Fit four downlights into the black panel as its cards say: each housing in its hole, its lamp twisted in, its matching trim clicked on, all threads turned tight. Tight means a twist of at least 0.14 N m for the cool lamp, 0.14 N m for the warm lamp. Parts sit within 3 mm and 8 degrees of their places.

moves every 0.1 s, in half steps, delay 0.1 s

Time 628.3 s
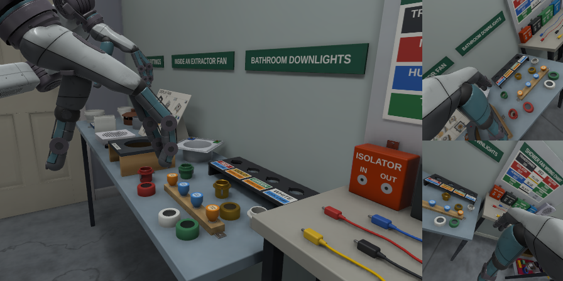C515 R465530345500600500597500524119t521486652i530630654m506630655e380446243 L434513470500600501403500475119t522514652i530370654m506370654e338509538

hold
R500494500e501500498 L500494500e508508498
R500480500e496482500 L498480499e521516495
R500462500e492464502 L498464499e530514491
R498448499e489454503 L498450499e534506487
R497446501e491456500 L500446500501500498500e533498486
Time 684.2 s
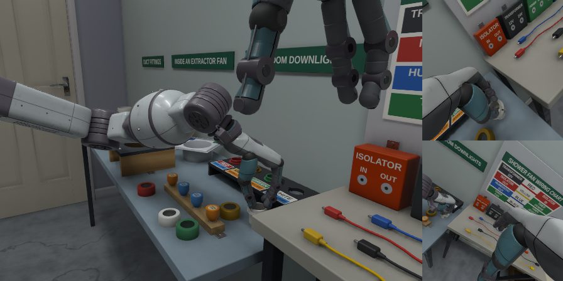C515 R522506318499600500586501551119t521486652i530630654m506630655e460458196 L529575405503600501404503472016t519462653i530428656m505422654e416549470

L528450524499466502500e541470483
L540464535501464503500
L549482544502464501500
L554492547500464500500
L554500547500464500500
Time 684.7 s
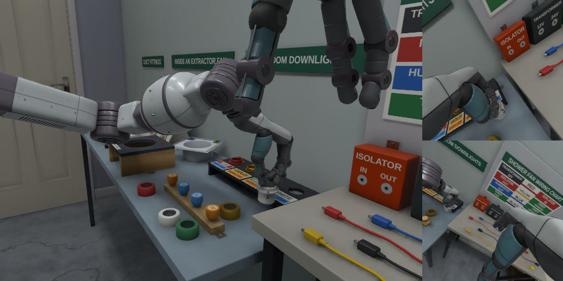C515 R522506318500600500586501551119t521486652i530630654m506630655e460458196 L536565412501600501414502448015t519461653i530427656m505424653e425543465

L554498547500464500500e538482471
L554498547500464500500e538478471
L553498549500462500500e540478467
L552500546502464501500e538480463
L549500544503466499500e538480463
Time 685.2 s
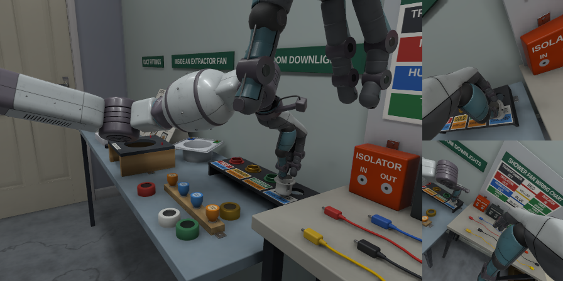C515 R522506318500600500586500551119t521486652i530630654m506630655e460458196 L550564424500600500435500424015t519461653i530427656m505424653e435539457

L540500535501474498500e529482470
L528502524501482498500
L515498515501490498500
hold
hold
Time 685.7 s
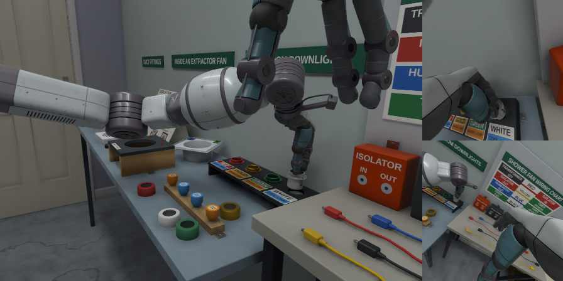C515 R522506318500600500586501551119t521486652i530630654m506630655e460458196 L558564432500600500452500412015t519461653i530427656m505424653e441535451

hold
L501508498504496497500
L502516496505494491500
L501524494505494491500
L498526499503494495500
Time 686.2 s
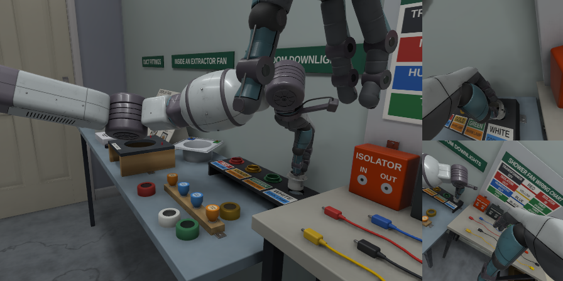C515 R522506318500600500586500551119t521486652i530630654m506630655e460458196 L559566432503600502454503411015t519461653i530427656m505424653e441537450

L500528500
L500532500
L500534500
L500532500
L500522500
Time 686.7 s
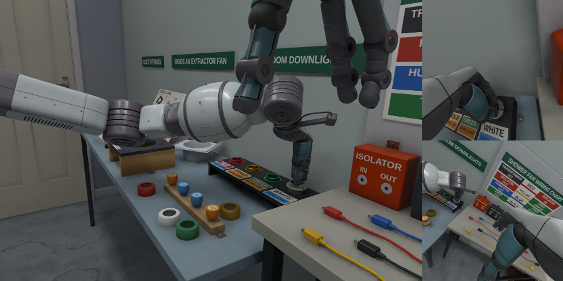C515 R522506318500600500586500551119t521486652i530630654m506630655e460458196 L559573431505600503457505410014t519461653i530427656m506424653e440542449

hold
hold
hold
L502512501
L501524503e496506503
L501534503e495510502
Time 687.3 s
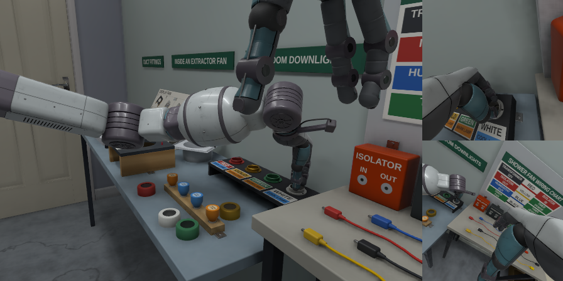C515 R522506318500600500586500551119t521486652i530630654m506630655e460458196 L559576432505600503457505410014t518461653i530427656m506424653e439542449

L501544503e493516501
L503546504502500501500
hold
hold
L502536505t504489497
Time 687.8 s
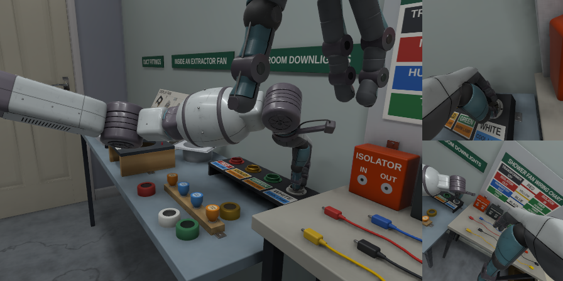C515 R521505318500600500586500551119t521486652i530630654m506630655e460458196 L559576431506600504457506410014t518459653i530426656m506424653e440542449

L501526503t504495499i500506497m500496501
L501518503t503507500i500491499m500489501
L500510500t503516501i500481500m500487502
L500504500501500498500t503518501i499482499m500485502
L501500498t503519501i500490499
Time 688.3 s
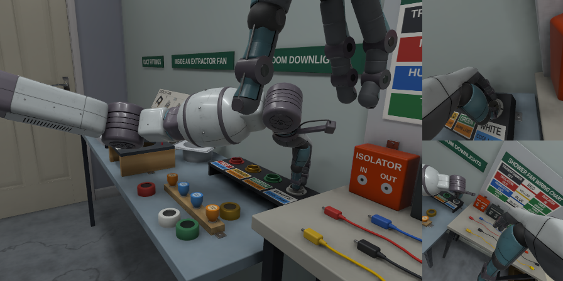C515 R522506318500600500586500551119t521486652i530630654m506630655e460458196 L558576431505600504457505410024t519461652i530417655m506416654e439542449

Li500498499m500496500
Lt500502500
L498496499t499498500m500501500
L500492500
L500476500t500498500
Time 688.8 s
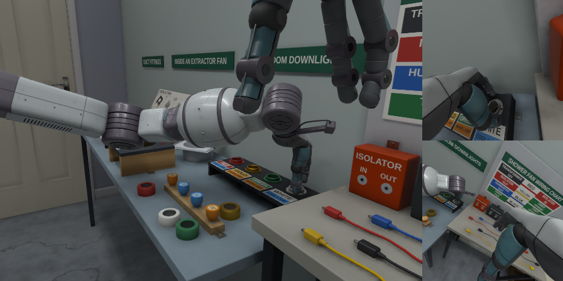C515 R522506318500600500586500551119t521486652i530630654m506630655e460458196 L558575431506600504457506410050t521478653i530408654m506408655e439542449

L499462497
L486458492e502480510
L471466487
L445480475501500503500
L424498464e471508532
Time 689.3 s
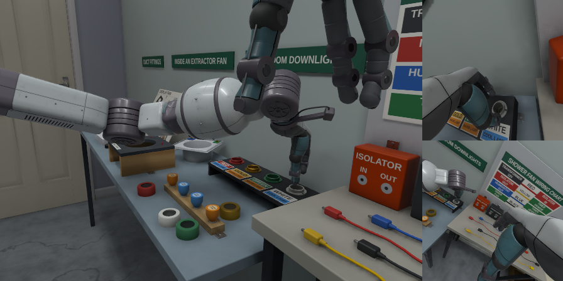C515 R522506318499600500586500551119t521486652i530630654m506630655e460458196 L555567429506600504457506410048t521476653i530408654m506408655e438540452

L409506458500500504500e466500543
L401508456e466506538
L398508453497500505500e467520528
L399508451e472494535
L399508451499500506500e480442550
